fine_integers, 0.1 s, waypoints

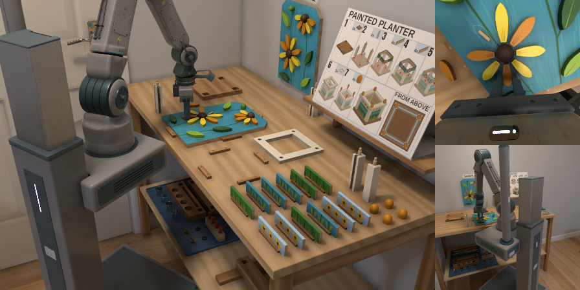R 405 -19 29, 1 0 -100, -77 -64 0, 19. Base. Camera -777 -992 739, 72 51 -48, 58 -82 -1
40467,-1894,2948,-28407,13392,-103,1877,0,0,0

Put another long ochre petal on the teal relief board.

40493,-1956,2729,-28415,13399,-122,0,0,1,-5
